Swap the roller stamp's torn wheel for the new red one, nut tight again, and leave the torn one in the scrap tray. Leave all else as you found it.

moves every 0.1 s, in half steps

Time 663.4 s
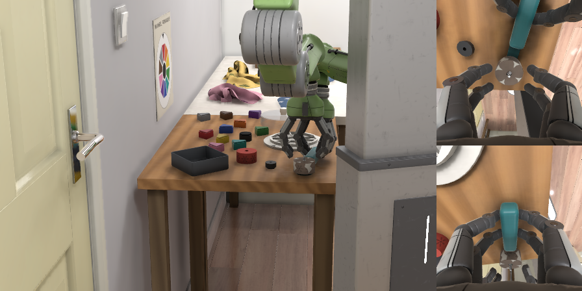C516 R562643723493598481594500466020t518482646i518519646m482519645r482482645e606577669 L552633696500600500600500492055t518536647i518465646m482464646r482535646e533569621

L501524497501464502500t500497500i500503500m500503500r500497500
L500522500501470502500t500492500i500508500m500508500r500492500
L502518499500478500500t500495500i500504500m500505500r500496500
L501512497t500496499i500506499m500506499r500493499
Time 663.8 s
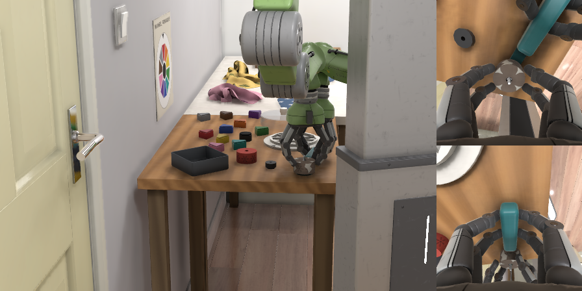C516 R562643723493598481594500466020t518482646i518519646m482519645r482482645e606577669 L552638696500600500599500513046t518531647i518469646m482469646r482531647e533570621

Lt500498500i500502500m500501500r500498500
Lt500495500i500504500m500504500r500495500
L501496497i500499501m500504501r500501501
L501484497i500499500r500501500
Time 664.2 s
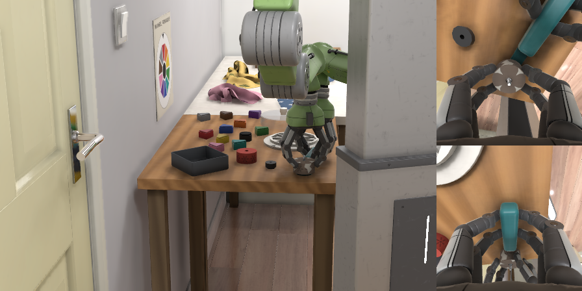C516 R562643723493598481594500466020t519482646i518519646m482519645r482482645e606577669 L552639696500600500599500515039t518526647i518471647m482472646r482529647e533570621

L502470499i500504499m500502499r500496499
L502448499t500495499i500509498m500507498r500490498e500486500
L497432499500498500500t500492498i500513497m500511497r500487497e500490500
Re499498503 L479442502500494500500t500491497i500512497m500512497r500488497e499502503
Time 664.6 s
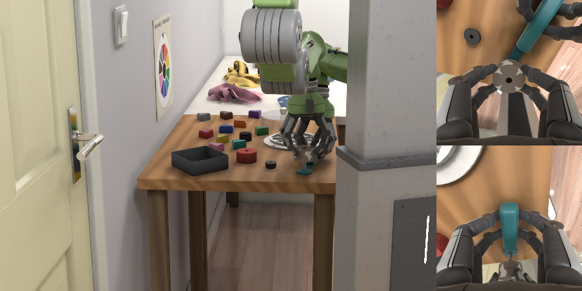C516 R562643723493598480594500466020t519482646i518519646m482519645r482482645e606577669 L552629696500600500599500516036t518525647i518473646m482474646r482527646e533568621

Re499496503 L458464509500490500500i500513497m500512497r500488497e497508507
Re499494503 L427484517500488500500i500512497e493506512
L404496521500484500500
L393502524500482500500
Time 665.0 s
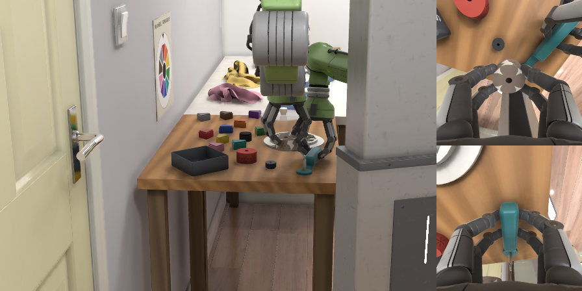C516 R562643723493598480594500466020t519482646i518519646m482519645r482482645e606576669 L538624699501600500597499525035t519524646i518473646m482474646r482526646e531569622

L390502526501482502500
L390502526499484503500
L390502523499484503500
L390502523501482502500
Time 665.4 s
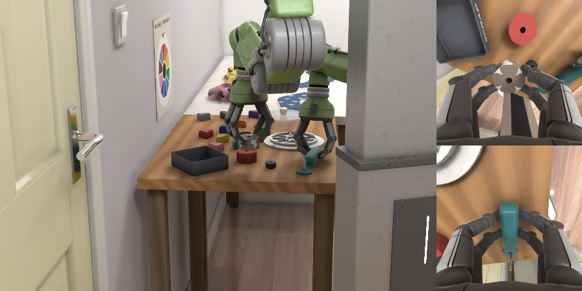C516 R562643723493598480594500466020t519482646i518519646m482519645r482482645e606576669 L514625705501600500593500537035t519524646i518473646m482474646r482526646e528569629

L391502525501482502500
L393502524501484502500
L400500524501484502500
L425500517501486502500
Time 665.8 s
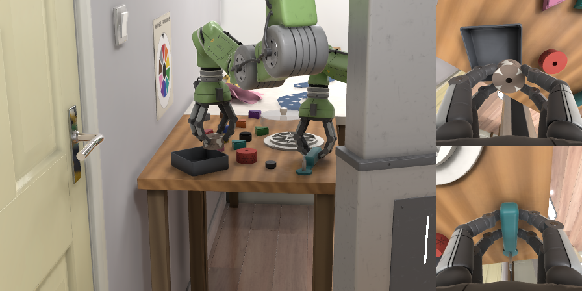C516 R562643723493598480594500466020t519482646i518519646m482519645r482482645e606576669 L492626710501600500588499548035t519524646i518473646m482474646r482526646e520568639

L452498511502490503500
L478498503
L496498501501498502500
hold
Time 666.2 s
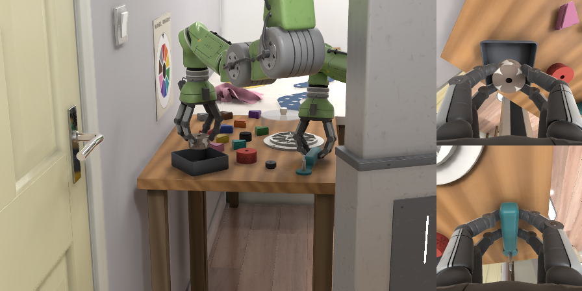C516 R562643723493598480594500466020t519482646i518519646m482519645r482482645e606576669 L485626712500600500585500552035t519524646i518473646m482474646r482526646e517567641

hold
R502498499
hold
L501506494
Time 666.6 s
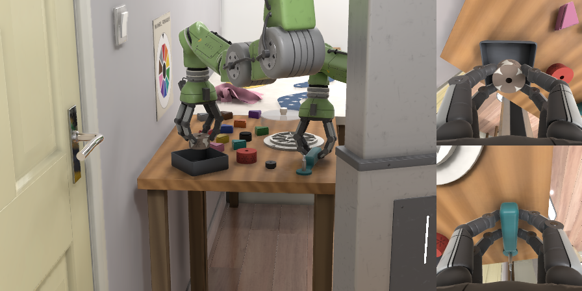C516 R562643723493598480594500466020t519482646i518519646m482519645r482482645e606576669 L485626712500600500585500552035t519524646i518473646m482474646r482526646e517567642

L501520490
L501538490
L500554493
L501554497m500513496
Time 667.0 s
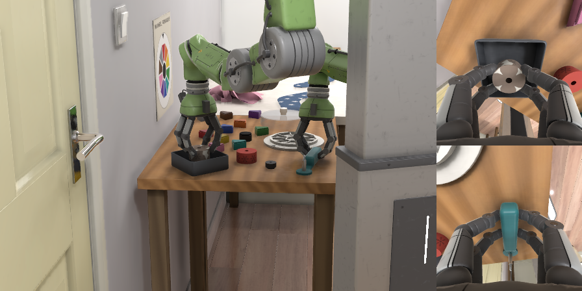C516 R562643723493598480594500466020t519482646i518519646m482519645r482482645e606576669 L485636711500600500585500552035t519524646i518473646m482474646r482526646e517570641

L502538499
L502520499t500496499i500506499m500506499r500494499
Lt500499500i500500501m500500501r500499500
Lt500501500i500499500m500499500r500501500
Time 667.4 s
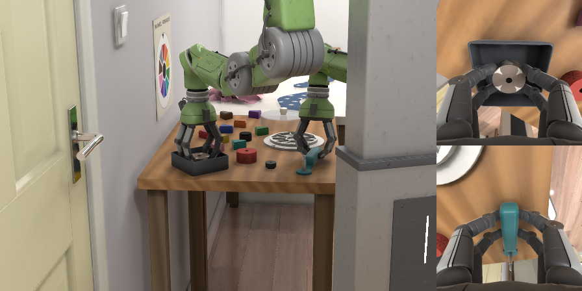C516 R562643723493598480594500466020t519482646i518519646m482519645r482482645e606576669 L485640711500600500585500552037t519525646i518472647m482473647r482527647e517572641

Lt500501500i500499500m500498500r500501500
Lt500502500i500498500m500498500r500502500
Lt500502500i500498500m500497500r500502500
Lt500502500i500497500r500502500
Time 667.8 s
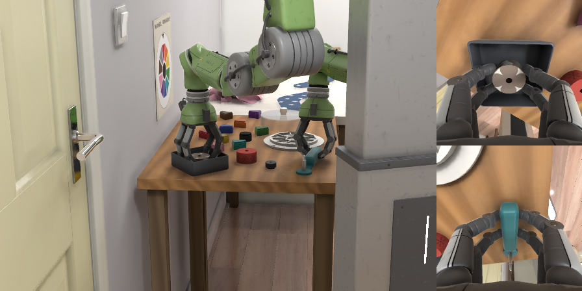C516 R562643723493598480594500466020t519482646i518519646m482519645r482482645e606576669 L485640711500600500585500552041t519528646i518470647m482471647r482529647e517572641

hold
Li500499500
Rt500532483i501454471m501453466r501546467
L502490499t500501500
L502478499i500501500
